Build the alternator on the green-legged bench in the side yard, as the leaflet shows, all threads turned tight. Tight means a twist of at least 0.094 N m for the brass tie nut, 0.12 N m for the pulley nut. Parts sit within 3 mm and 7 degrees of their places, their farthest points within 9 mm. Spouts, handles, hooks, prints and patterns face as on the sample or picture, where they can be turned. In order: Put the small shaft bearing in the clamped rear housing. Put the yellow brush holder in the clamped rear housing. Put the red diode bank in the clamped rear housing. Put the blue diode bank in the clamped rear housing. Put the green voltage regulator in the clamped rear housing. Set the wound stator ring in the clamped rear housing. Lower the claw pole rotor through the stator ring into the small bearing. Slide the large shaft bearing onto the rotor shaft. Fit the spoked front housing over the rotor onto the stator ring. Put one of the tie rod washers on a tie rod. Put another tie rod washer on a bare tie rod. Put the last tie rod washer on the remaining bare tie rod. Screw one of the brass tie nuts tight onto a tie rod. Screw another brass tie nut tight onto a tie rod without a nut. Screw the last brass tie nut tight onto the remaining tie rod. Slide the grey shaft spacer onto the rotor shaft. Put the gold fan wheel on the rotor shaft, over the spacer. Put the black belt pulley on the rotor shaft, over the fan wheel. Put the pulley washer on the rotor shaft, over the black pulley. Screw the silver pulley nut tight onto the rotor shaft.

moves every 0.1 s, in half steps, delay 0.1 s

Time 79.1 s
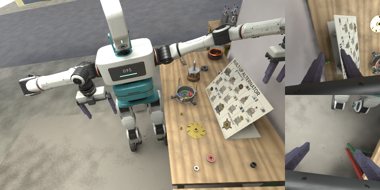C545 R422655374500600500599500512128e349601387 L630639387500600500400500504046e587603441

R501500502 B479499548
B484499535
B493500516
R498502497 L497498492
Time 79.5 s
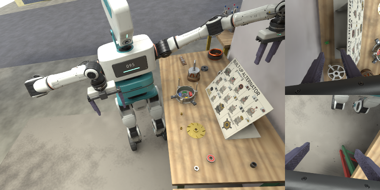C545 R433655380500600500597500526128e359601381 L637639423500600499401500489046e587603469

hold
R499500498
hold
hold
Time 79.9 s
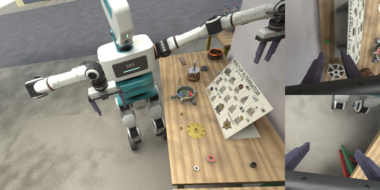C545 R434655380500600500597500526128e359601381 L637639422500600500401500489046e587603469

hold
hold
hold
L504528502500496500516
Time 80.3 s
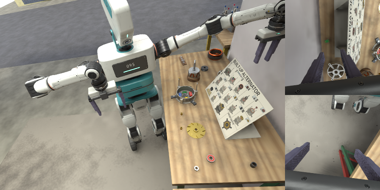C545 R433655380500600500597500526128e359601381 L637639423500600500401500489046e587603469

L509560506500494500500
L515588512500492500500
L518602512500492500500
L518606512500492500500
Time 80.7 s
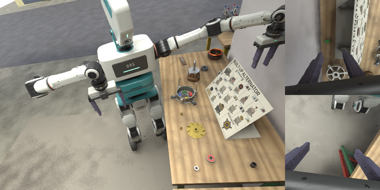C545 R433655380500600500597500526128e359601381 L638648423500600500401500486054e589609474

L516602513500492500500
L515584512498492501500
L510560508498492501500
L505530504
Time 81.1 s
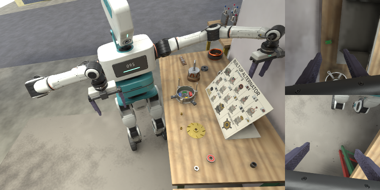C545 R434655380500600500597500526128e359601381 L643673427500600500402500479062e591618479

hold
hold
hold
hold
L507522500
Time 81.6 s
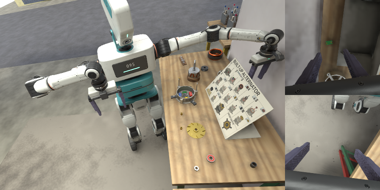C545 R433655380500600500597500526128e359601381 L643676427500600500403500477062e591620480

L513548501
L511562502
L504568502
L501570502
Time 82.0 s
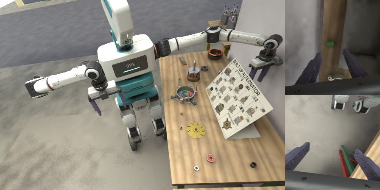C545 R434655380500600500597500526128e359601381 L645685427500600500403500477062e591621479

L500570500
L499570498
L500568500
L500560500
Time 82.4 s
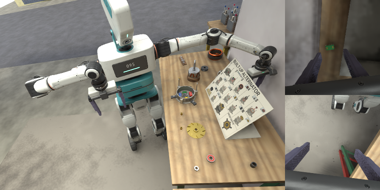C545 R434655380500600500597500526128e359601381 L645701427500600500403500477062e591625479

L500550500e503516493
L500528500
hold
hold
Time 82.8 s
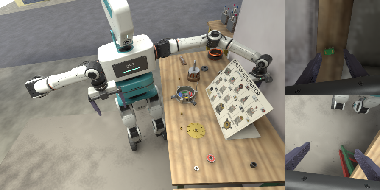C545 R434655380500600500597500526128e359601381 L645712428500600500403500477062e591627477

L500500500
L502504499
L502520499500498500500
L502536499
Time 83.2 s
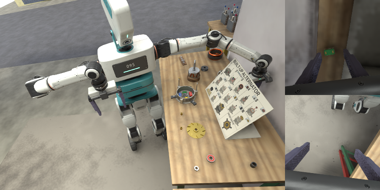C545 R433655380500600500597500526128e360601381 L645712427500600500403500477062e591627477

L502536499502498499500
L500526500
L500512500
hold
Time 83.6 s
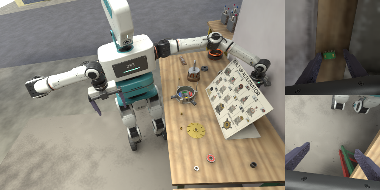C545 R434655380500600500597500526128e360601381 L645718427500600501403500476062e591629474

hold
L502500499498500501460
L500500500498500501460
L500500500500500500460
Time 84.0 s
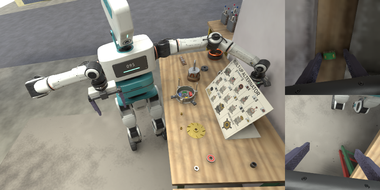C545 R433655380500600500597500526128e360601381 L646719427500600500403500476062e591629474

hold
L500500500500500500460
L500500500500500500490
L500500500500500500490
L499500498500500500490
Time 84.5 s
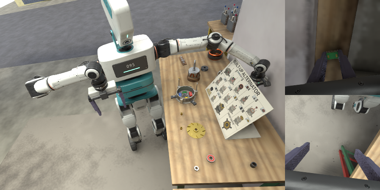C545 R433655380500600500597500526128e360601381 L645719427500600500403500476031e591629474

hold
L500500500
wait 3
L500474500
L499448503500502500500
L497430514
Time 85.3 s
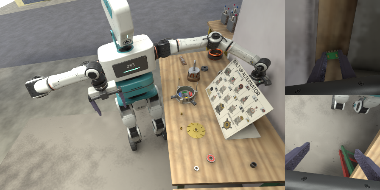C545 R434655380500600500597500526128e360601381 L646715427500600500403500476031e591628475

L497420524500504500500
L496408527
L495402525501504502500
L491398518503506501500
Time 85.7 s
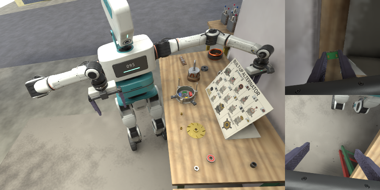C545 R434655380500600500597500526128e360601381 L645697432501600499402500478031e591627484

L488396511503506501500
L486396500503506501500
L480398492501506502500
L473400482
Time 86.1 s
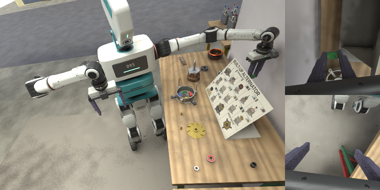C545 R434655380500600500597500526128e360601381 L642674434500600500401500483031e590625486

L469406475502504499500
L463416470502506499500e499462474
L459426465501506502500e494452477
L451438456501506502500e491448479
